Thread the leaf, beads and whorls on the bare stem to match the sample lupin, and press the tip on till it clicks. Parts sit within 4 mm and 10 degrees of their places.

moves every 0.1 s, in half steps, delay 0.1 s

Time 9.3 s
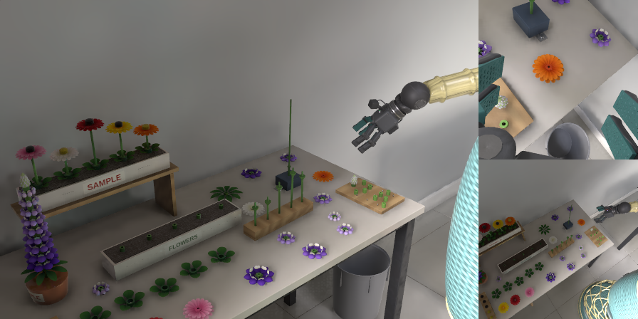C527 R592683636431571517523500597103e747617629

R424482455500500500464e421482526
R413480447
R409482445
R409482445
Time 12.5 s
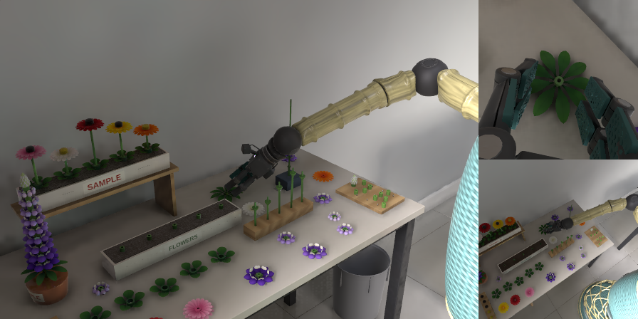C527 R493709613431571518525500597056e643631630

R500516500
R500508500
hold
hold
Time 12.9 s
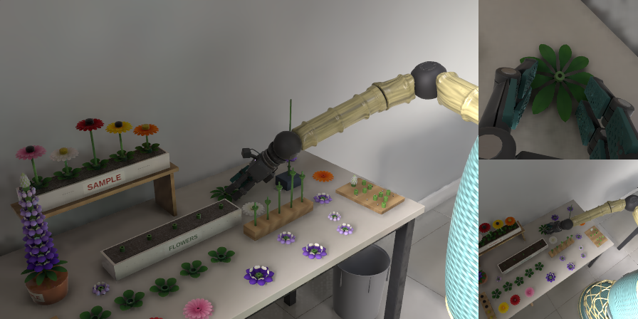C527 R493711613431571518525500597056e643632630

R500500500500500500486
hold
hold
hold
hold
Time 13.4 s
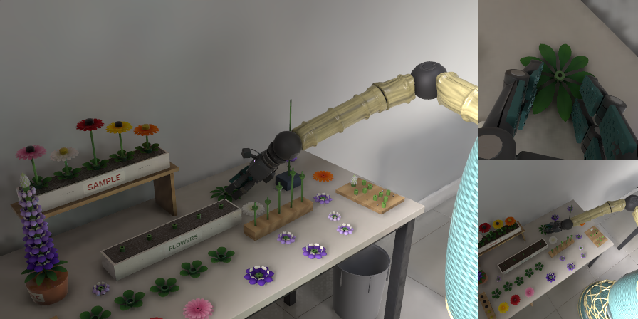C527 R493711613431571518525500597045e643632630

hold
hold
hold
hold
hold
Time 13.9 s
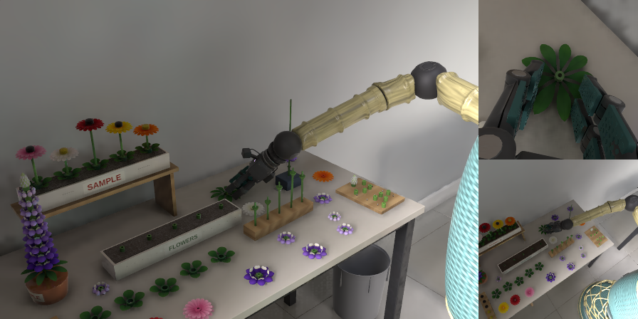C527 R493711613431571518525500597043e643632630

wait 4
R498492499
R500482500
R503464499500498500500
R507444500500494500500e518468503
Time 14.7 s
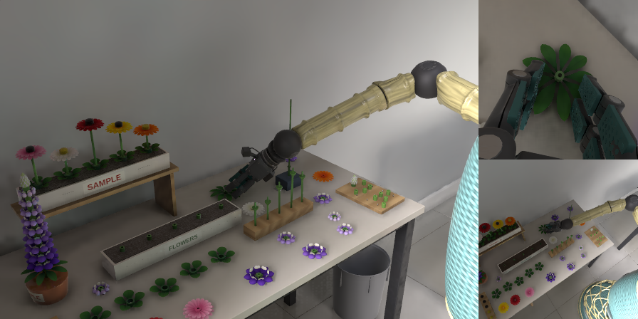C527 R493709613431571518525500597043e643630630

R513424502500492500500
R518412503500490500500
R522402503500486500500
R525398503498484499500
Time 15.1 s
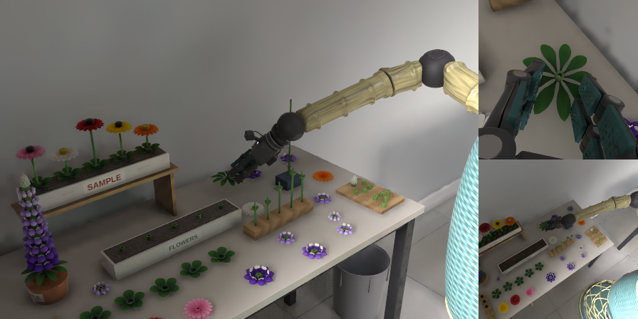C527 R496692613430570513519500598042e651618631

R525398503498484499500
R525400503500484500500e547466506
R527402504500484500500e546478507
R531402507500482500500e548484509
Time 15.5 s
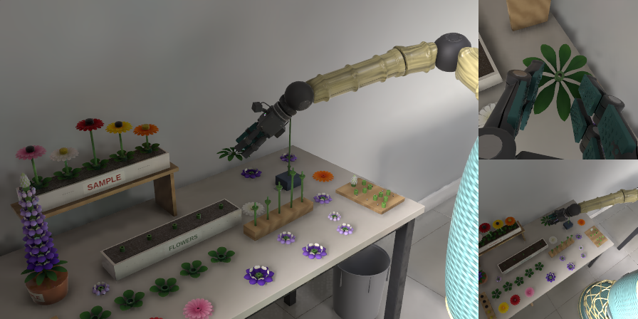C527 R502670614429571505507500600042e660609632

R540408508500480500500
R548412511500478500500
R556416514500476500500
R562418516498474499500
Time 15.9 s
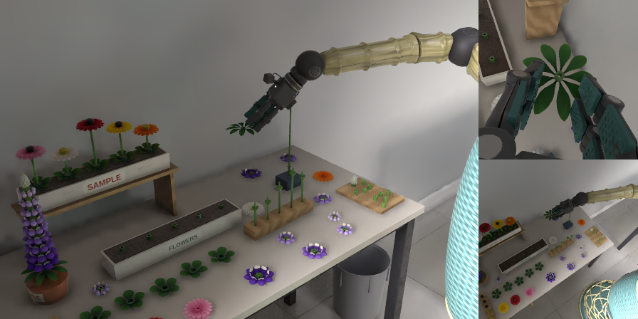C527 R512650616429571494491499600042e673608635

R563426517498474499500
R563434517500476500500
R556450514500482500500
R547466513498488499500
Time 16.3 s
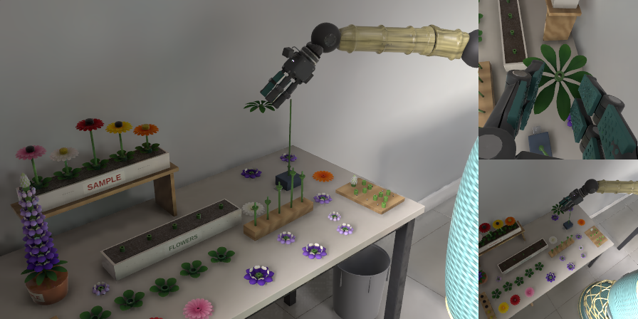C527 R525634620432571482474499597042e684610637

R532484510498494499500
R517496507
hold
R502500501
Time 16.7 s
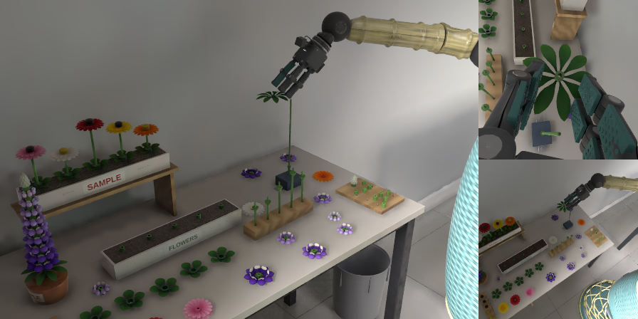C527 R532631622433571479470500595042e688611638

hold
hold
hold
R506500502
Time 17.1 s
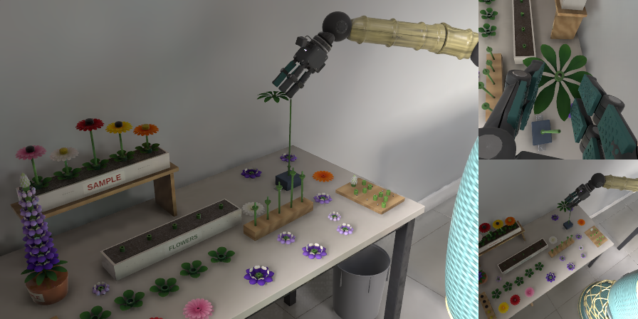C527 R532631622433571479470500595042e688611638

R516500509500498500500
R532500520
R544502528
R552504531
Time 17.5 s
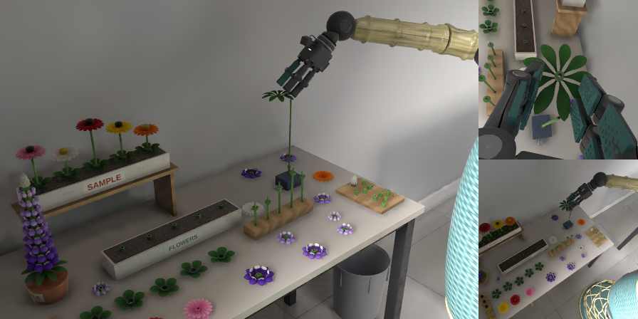C527 R538631626433571478469500595042e695613638

R548506529
R536510522
R521514515
R510512507
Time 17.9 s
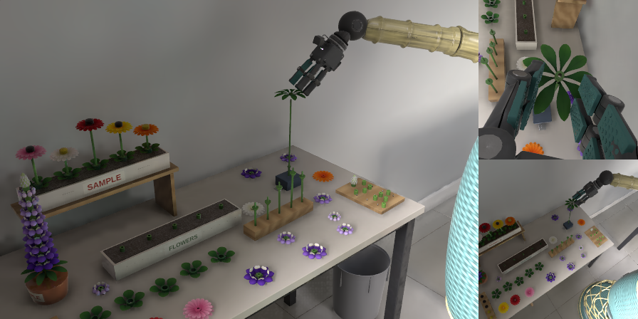C527 R546633631433571478469500595042e702616639

R503508502
hold
hold
hold
R494502498
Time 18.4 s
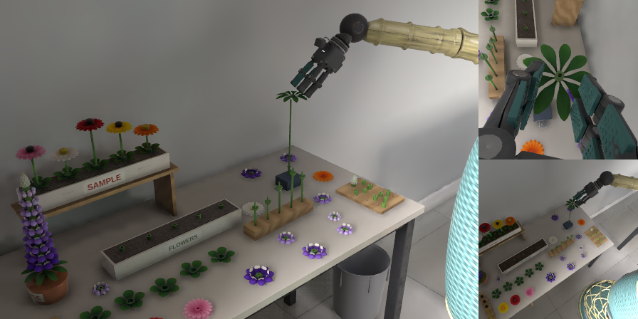C527 R547634631433571478469500595042e703617639

R490506498
R491508499
R497508501
R500508500
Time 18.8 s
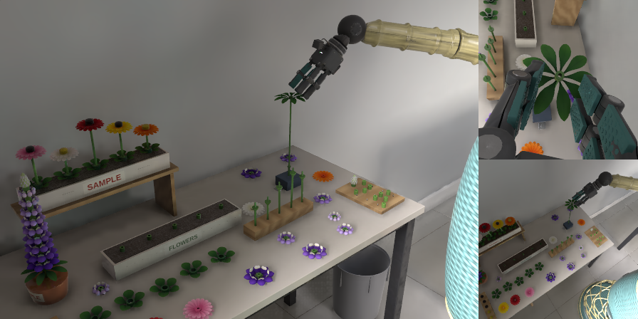C527 R545636631433571478469500595042e702617639

R501508498
hold
hold
R498500499
hold
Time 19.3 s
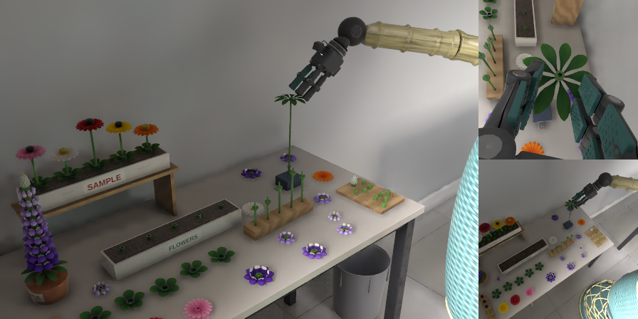C527 R545637631433571478469500595042e702618639

hold
hold
R500500500502500501514
hold
hold
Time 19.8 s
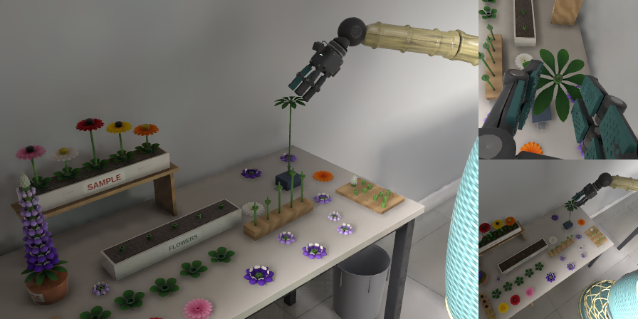C527 R545637631432571479469499595057e702618639

hold
hold
hold
hold
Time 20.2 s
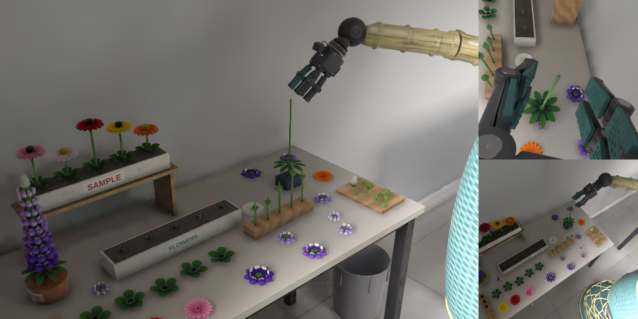C527 R545637631432571479469499595056e702618639

hold
hold
hold
hold
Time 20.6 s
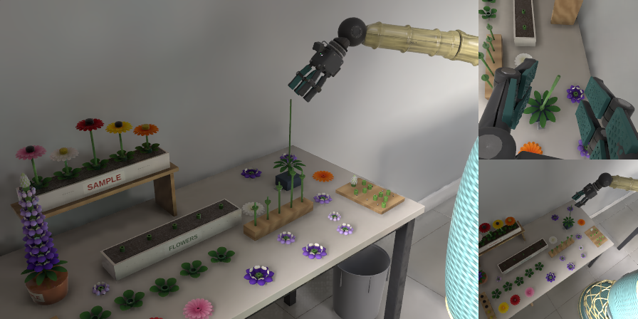C527 R545637631432571479469499595056e702618639

R504496501
R515490503
R530482509
R547478513
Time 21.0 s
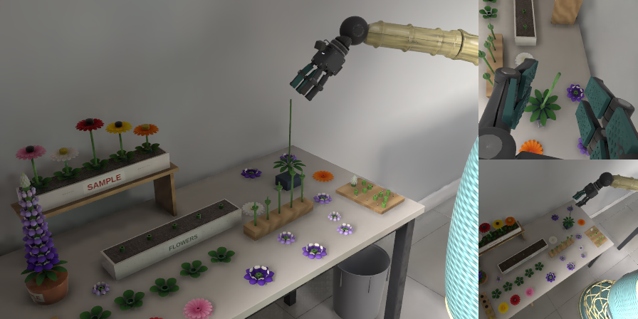C527 R549635632432571479469499595056e705617639

R560484512
R568496508498500499470
R566520497
R559544482
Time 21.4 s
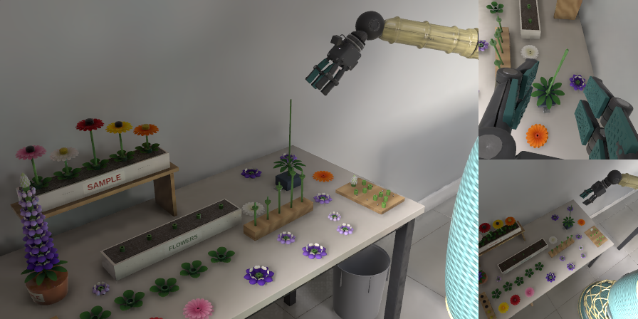C527 R563635634432571479470500595036e719619638

R549568471
R544580465500498500500
R543584462e548540494
R545586460e549542493
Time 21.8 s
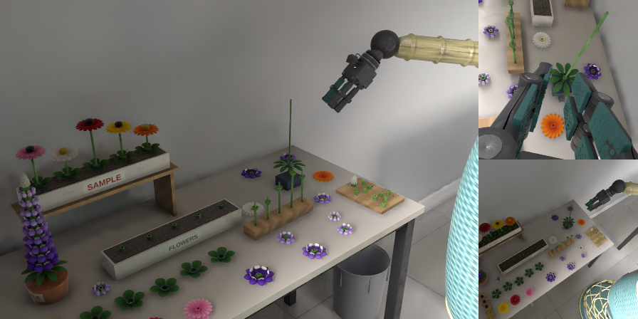C527 R573651627432570478469500595026e731626637

R545586460e546536490
R543586459501498498500e541534490
R542584461
R543584462
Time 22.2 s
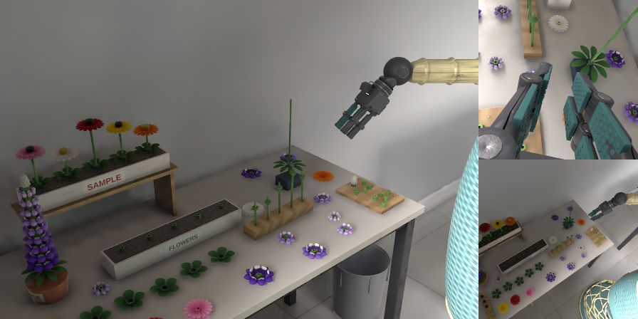C527 R583670618433571478468499595026e741634634

R543586462498498499500
R542584461
R536580466
R529574472
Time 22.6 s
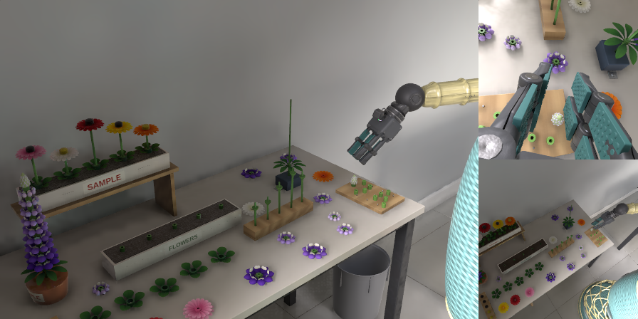C527 R592688610433571477468500595026e750641631

R521560480
R512546489
R503530495e503520499
R499516497e502518501
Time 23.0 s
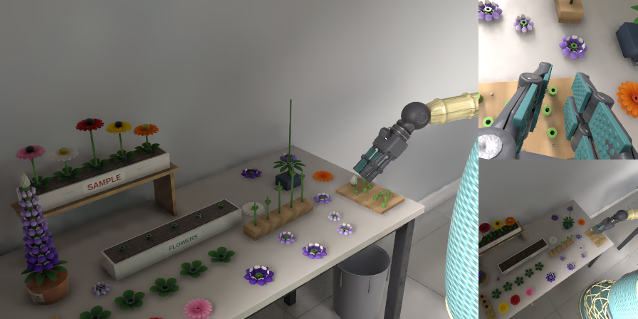C527 R595699608433571477468500595026e752645630

R500506500e500506500
Re503496499
hold
hold
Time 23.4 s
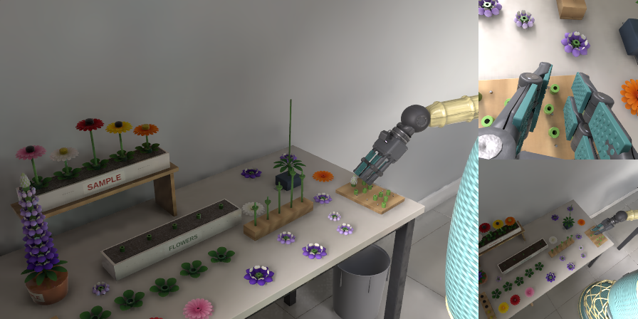C527 R595700608433571477468500595026e752646630

hold
hold
R498506499500498500492
R498512499
R498518499500500500500
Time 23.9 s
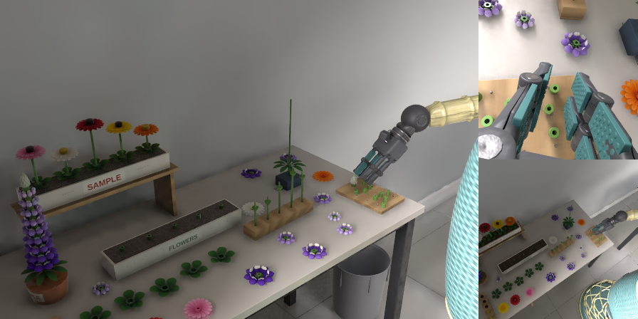C527 R595701608433571477467500594021e752646631

R499524497
R499526497
R498522499
R498514499
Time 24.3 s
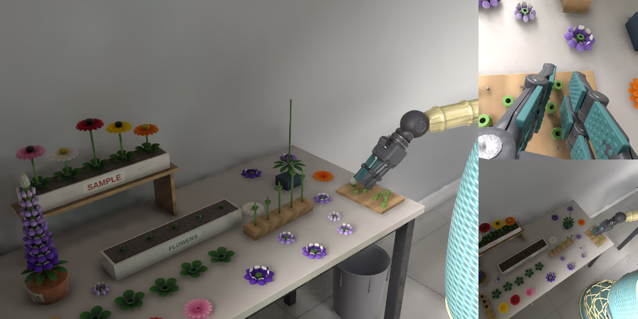C527 R595706607433571477467500594018e751648631

R498508499
hold
hold
R500500500500500500491
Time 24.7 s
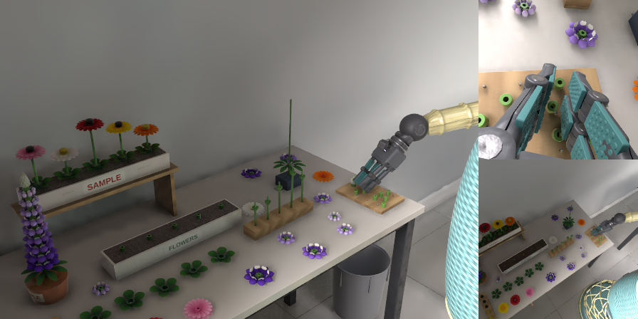C527 R594707607433571477467500594018e751649631

hold
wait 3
R500500500500500500497
R500500500500500500497
R500500500500500500505
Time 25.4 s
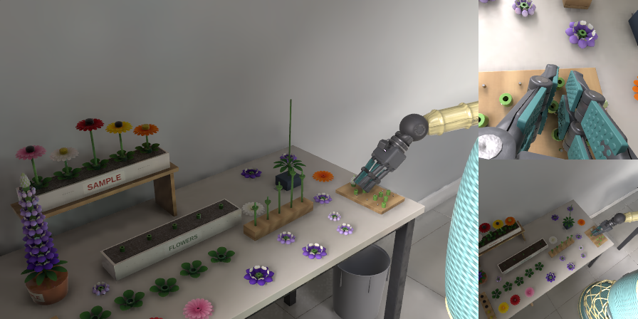C527 R594707608433571477467500594013e751649631

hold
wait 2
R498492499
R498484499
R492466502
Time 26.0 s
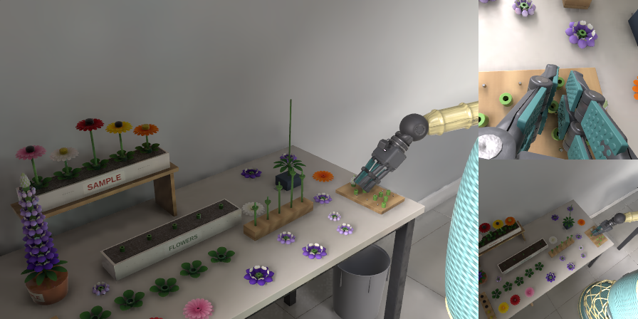C527 R594706608433571477467500594012e751648631

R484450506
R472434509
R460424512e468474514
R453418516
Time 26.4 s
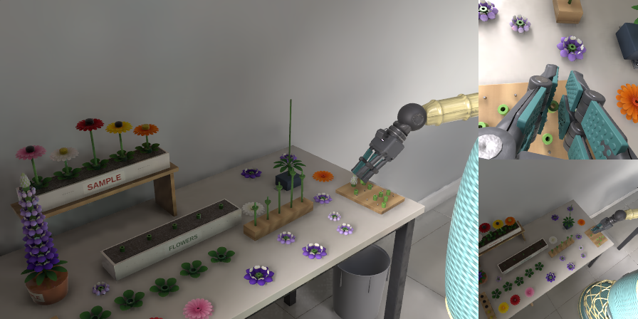C527 R590695609433571477467500594013e746643633

R447416517500502500500
R445414520
R445414520
R446414518
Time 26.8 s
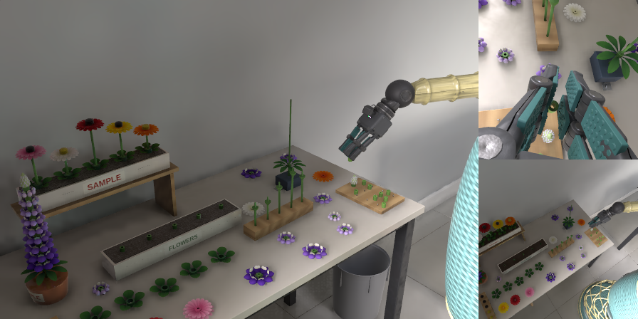C527 R579676613433571477468500595012e735634636

R446414518e446466511
R446414518e447466510
R446414518502502501500e444462507
R446414518e445462506
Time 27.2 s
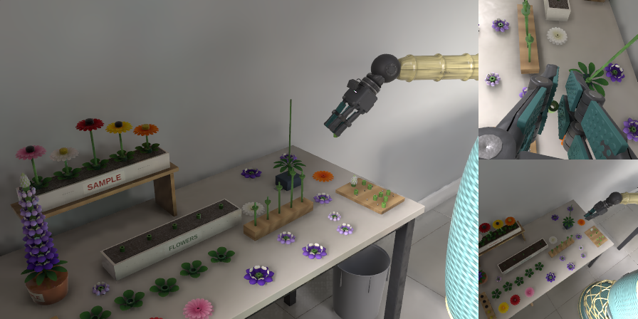C527 R567657617433571477468500595012e723626638

R446416518
R442418521
R439422521500502500500
R436436522
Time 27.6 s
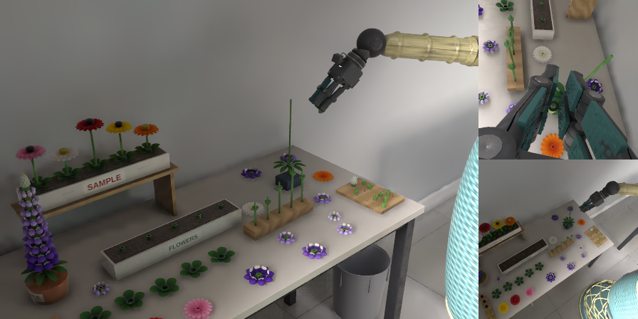C527 R555639622433571478468500595012e710618639

R434450522
R438474520
R447494517
R462506513
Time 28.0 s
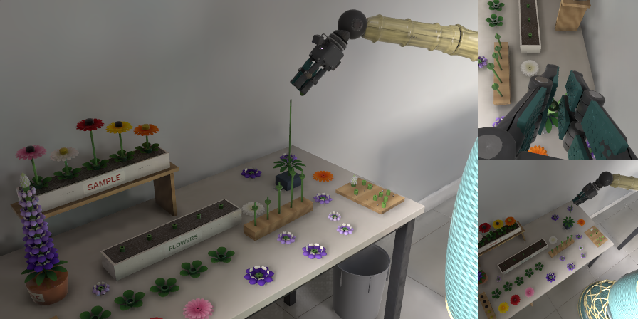C527 R541630626433571478469500595012e696614639

R478512507
R491512503
R497508501
hold
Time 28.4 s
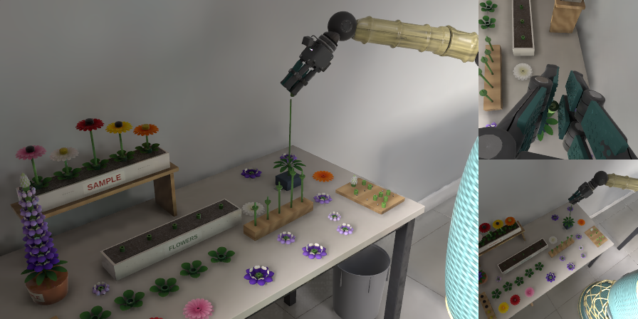C527 R537632628433571478469500595012e693615639

hold
hold
R496502499
R493504500
R493508500
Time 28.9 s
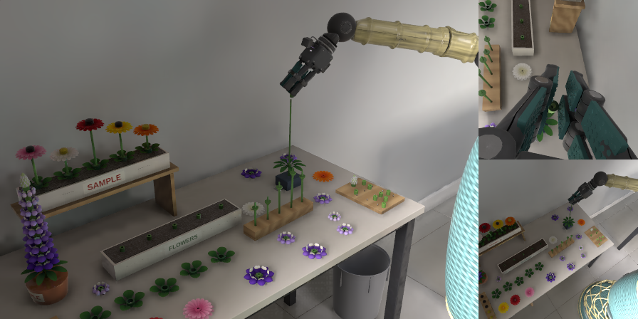C527 R536633628433571478469500595012e692615639

R498508499
R501508498
R500508500
hold
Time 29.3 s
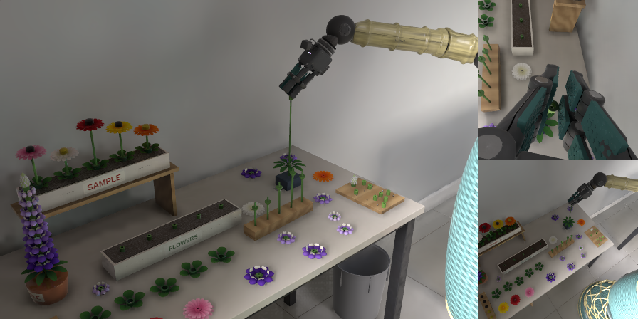C527 R536635628433571478469500595012e693616639

hold
hold
R501508498
R501520498
R500540500
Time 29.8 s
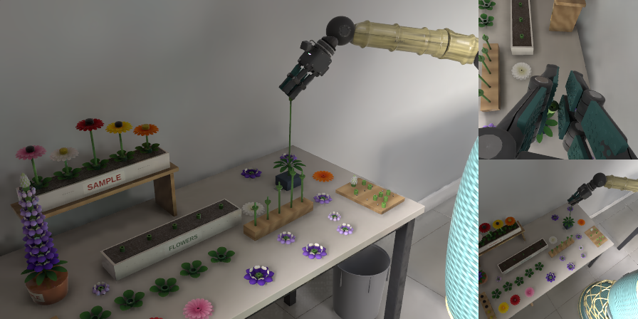C527 R536636628433571478469500595012e693617639

R500556500
R498574499
R500582500
R500586500
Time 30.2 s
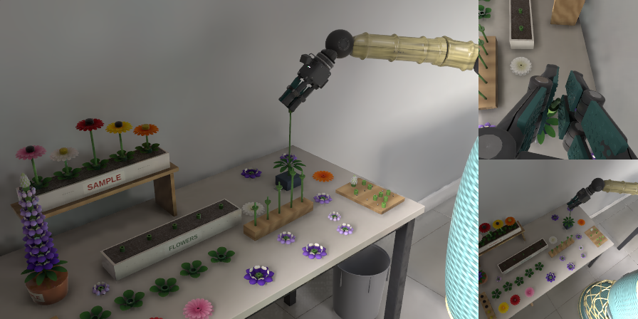C527 R536650628433571478469500595012e694624641

R500588500
R500586500
R501586498
R501586498e504546505
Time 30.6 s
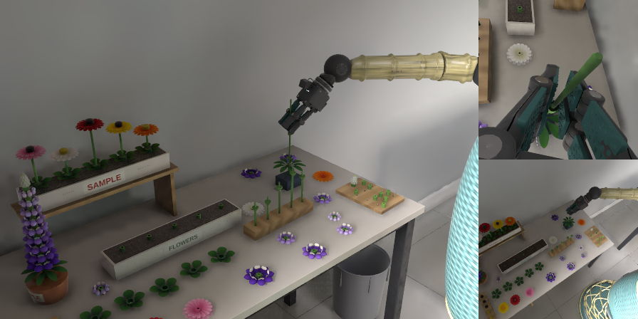C527 R536669628433571478469500595012e694632642

R500582500
R500570500
R499554497
R499534497
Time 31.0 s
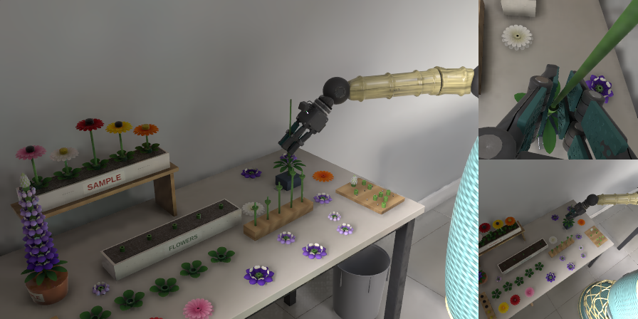C527 R536686628433571478469500595012e694640643

R500518500500502500510
R500508500
R501502498500500500500
hold
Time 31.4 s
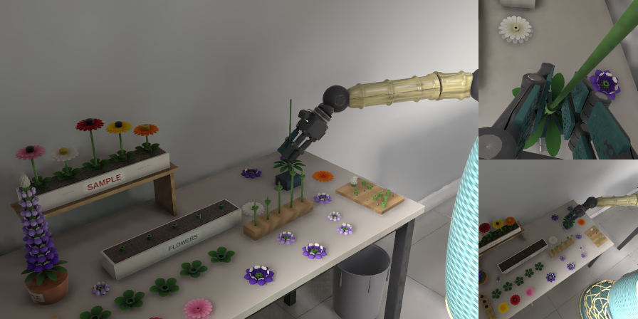C527 R536689628433571479470500595022e694641643

hold
hold
R504496501
R514490505
R532482510
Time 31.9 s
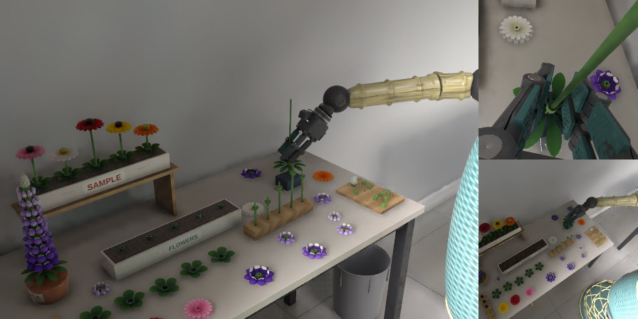C527 R537689628433571479470500595022e696641643

R550476513
R560474505
R561476489500500500540
R550486459500500500540
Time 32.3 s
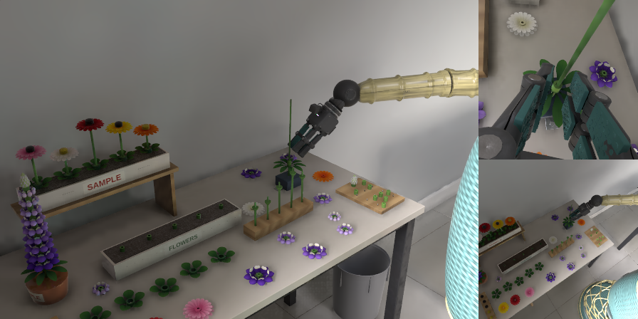C527 R548684629432571479470500595022e708638642

R538496431500502500540
R525504411498502499540
R516506399498502499526e504482498
R515510394e494482498
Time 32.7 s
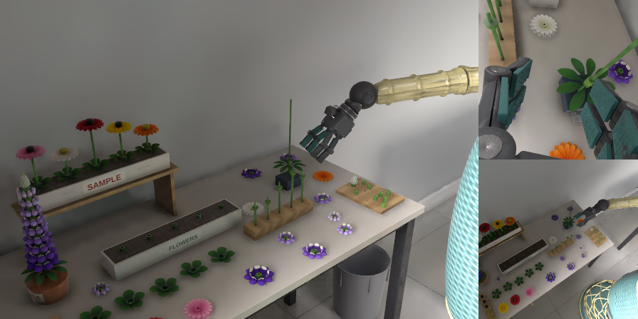C527 R556683614432570480471500596087e713634641

R514508393500502500500e488482499
R515508394e481484499
R515510394500502500500e477490501
R515508394e472496502
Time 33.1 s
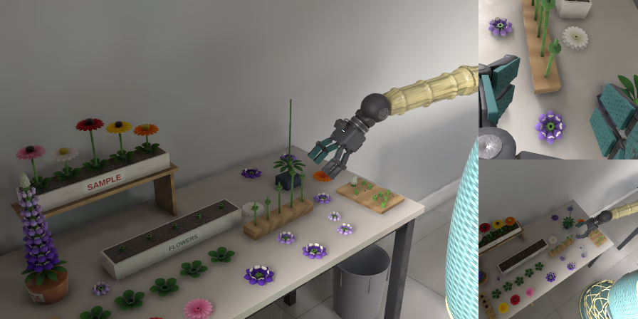C527 R559686591432571481473499596089e710631641

R514508393498502499500e463500504
R510510395e449508504
R503510397e439512504
R486510405500502500500e422514504
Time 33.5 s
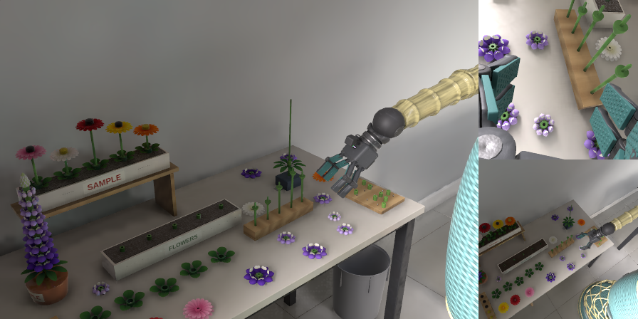C527 R562687568431571482475500597089e700632642

R467512414e401520499
R444512422500502500500e384522495
R428514428500502500500e376522489
R420514430500502500500e372522482
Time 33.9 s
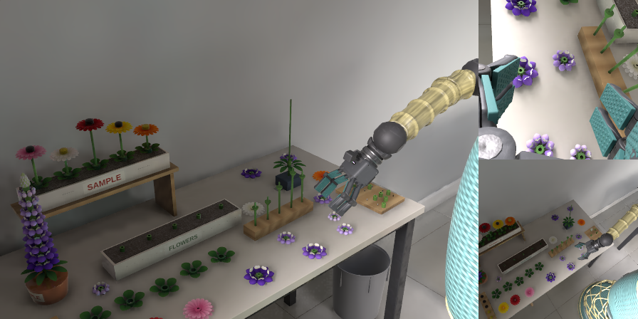C527 R553690550431571484477500597089e675636641

R419514431500502500500
R417512433500502500500
R417514433500502500500
R417514433499502502500
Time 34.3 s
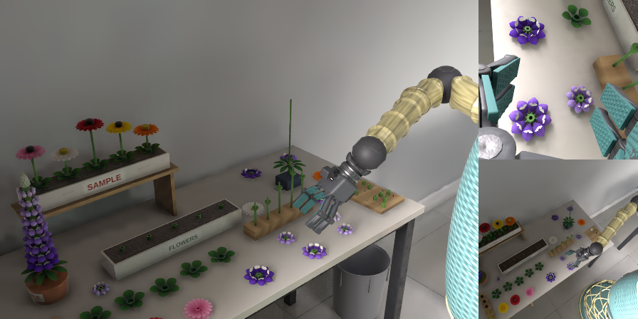C527 R535693535431571485478500598089e648639634

R417514433499504502500e395526454
R416512435e399522449
R419514434502502501500e402520444
R428518443502502501500
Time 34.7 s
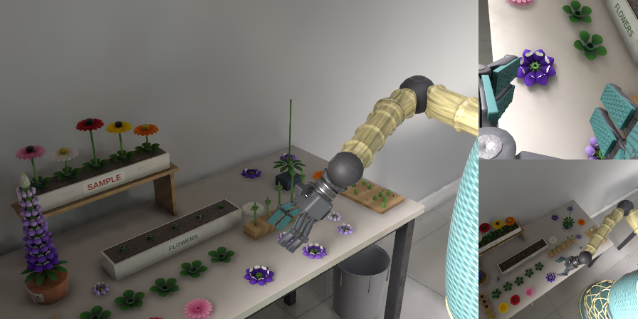C527 R517696520431571486480500598089e626643622

R441524452
R460526470
R477528484
R489522495
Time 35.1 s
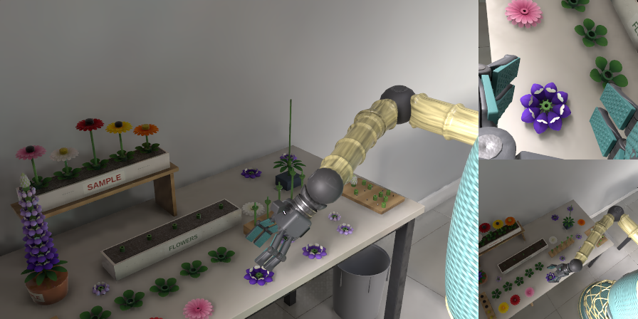C527 R506702511431571487481500598089e615648615

R498516499
R500508500
R500502500500502500500
hold
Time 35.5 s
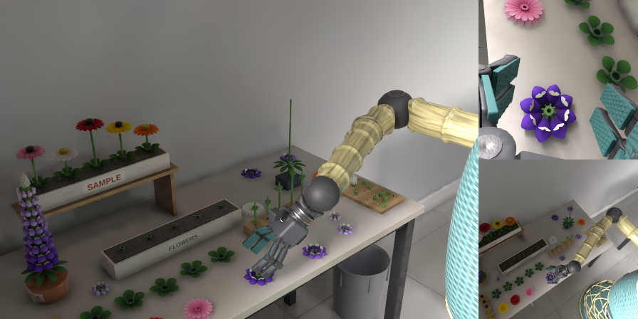C527 R505705510431571487481500598089e615649614

R500500500500500500500
hold
R500504500
R500508500
R498514499500502500500
